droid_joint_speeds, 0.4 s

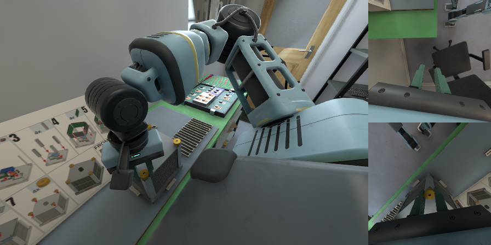R joints -21 140 66 132 114 -73 114, 361 -151 972, 0 0 -100, 52 86 0, 23. L joints 151 78 -85 122 116 -116 126, 346 381 1083, 0 0 -100, -97 25 0, 26. Torso joints 363. Base. Head -55 38. Camera 179 -71 1276, 45 -65 -62, -82 -57 0

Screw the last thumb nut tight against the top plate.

[0.06, 0.03, -0.07, -0.01, 0.03, 0.05, 0.36, 1.00, 0.00, 0.00, 0.00, 0.00, 0.00, 0.00, 0.00, 0.77, 0.000, 0.000, 0.000, 0.000, 0.00, 0.00]
